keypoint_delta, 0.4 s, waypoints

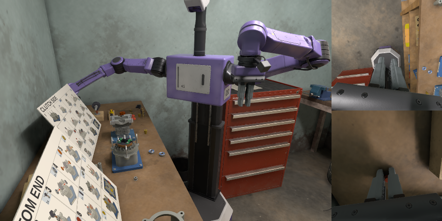R -590 520 1247, 0 100 0, 97 0 25, 12. L 262 216 666, 0 100 0, -100 0 7, 13. Base. Camera 534, 0 34 94, 100 1 0

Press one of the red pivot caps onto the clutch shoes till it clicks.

R503341496514499499487499502 L500500500 B500500500
